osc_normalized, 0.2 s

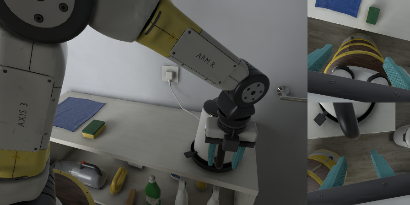R 382 -526 146, 15 2 -99, 14 -99 0, 52. L 425 91 452, 0 0 -100, 0 -100 0, 110. Camera -53 -502 577, 80 32 -51, 35 -94 -4

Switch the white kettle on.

[0.004, 0.167, -0.028, 0.008, -0.032, -0.155, 0.79, 0.000, 0.000, 0.000, 0.000, 0.000, 0.000, -1.00]
